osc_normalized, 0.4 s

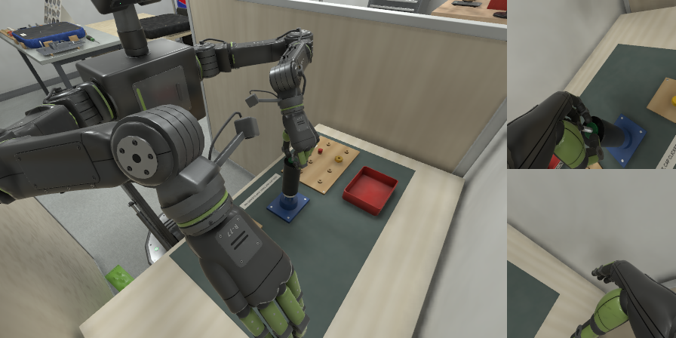R 653 -245 310, 0 0 -100, 100 0 0, 96, tips 15 -12 123, 21 106 124, 4 106 125, -13 107 122, -28 104 102. L 480 112 188, -8 3 -100, -91 40 9, 11, tips 18 -28 107, 18 -63 108, 6 -45 68, -10 -41 58, -21 -40 53. Base. Camera 739 -344 645, -49 55 -68, 77 64 -3

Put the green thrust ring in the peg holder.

[0.002, -0.001, -0.002, 0.000, 0.000, 0.000, -1.00, 0.000, 0.000, 0.000, 0.000, 0.000, 0.000, 0.000, 0.000, 0.000, 0.000, 0.000, 0.000, 0.000, 0.000, 0.000, 0.001, 0.000, 0.044, 0.000, 0.000, 0.000, 1.00, 0.000, 0.000, 0.000, 0.000, 0.000, 0.000, 0.000, -0.003, -0.018, -0.006, -0.005, -0.005, -0.003, -0.008, -0.007, 0.000, 0.000, 0.000]
